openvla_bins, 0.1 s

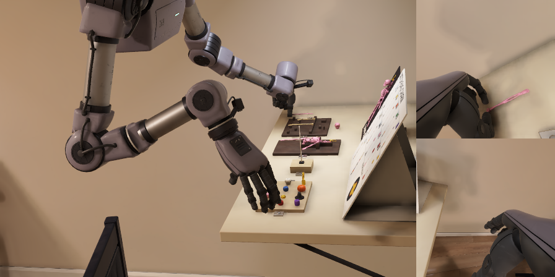R 96 110 1417, 8 84 54, 70 34 -63, 96, tips 15 -12 123, 26 105 124, 5 106 125, -16 106 122, -40 102 103. L 297 -86 2444, 10 91 40, 4 40 -92, 6, tips 15 -32 109, 22 -61 110, 5 -44 74, -11 -40 66, -27 -38 59. Base. Camera 724, -11 -94 -32

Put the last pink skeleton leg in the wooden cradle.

128 128 128 128 128 128 255 128 128 128 128 128 128 128 128 128 128 128 128 128 128 128 128 129 129 128 128 128 16 128 128 128 128 128 128 128 128 128 128 128 128 128 128 128 128 128 128
